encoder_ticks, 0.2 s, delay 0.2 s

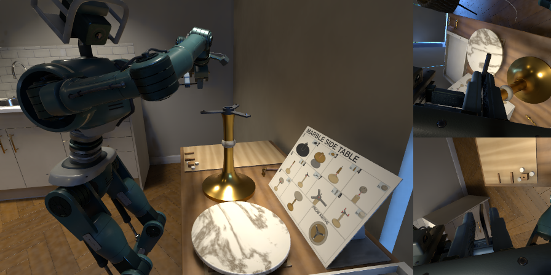R joints 100 16 -76 93 -64 65 67, 395 123 449, -12 68 -72, 15 -71 -69, 21. L joints 112 69 -84 128 127 -62 71, 346 119 449, 13 -70 -70, -11 70 -71, 5. Torso joints 403. Base. Camera 496 -785 559, -8 93 -35, 100 8 -4
3182,2235,1181,3110,1321,2783,2809,21,3323,2829,1087,3502,3487,1343,2851,5,403,0,0,2048

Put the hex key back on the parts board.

3182,2305,1221,3137,1351,2835,2729,21,3304,2851,1088,3516,3481,1349,2803,0,403,0,0,2048
